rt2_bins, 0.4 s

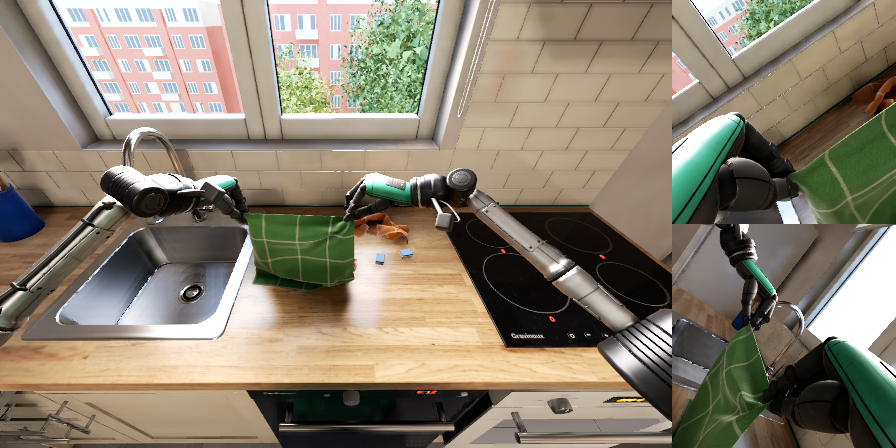R 536 -33 394, 16 59 -79, 20 76 61, 0, tips 16 47 124, 28 51 126, 4 49 127, -13 47 122, -27 49 110. L 535 206 393, 25 -22 -94, -94 16 -29, 0, tips 13 -40 126, 20 -51 126, 3 -50 126, -12 -47 122, -28 -49 110. Base. Head 0 39. Camera 88 0 733, 77 0 -63, 0 -100 0

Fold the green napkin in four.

0 104 128 106 128 128 128 255 128 128 128 128 128 128 128 128 128 128 128 128 128 128 128 103 128 105 127 124 128 255 128 128 128 128 128 128 128 128 128 128 128 128 128 128 128 128 128 128 128 128
